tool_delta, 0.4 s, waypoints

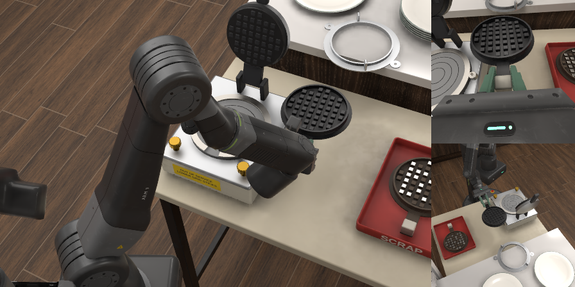R 85 1137 891, 33 55 76, 92 0 -40, 28. Base. Camera 2047, -7 78 62, 100 9 0

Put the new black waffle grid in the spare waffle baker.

R463371447493501505472 B500500500
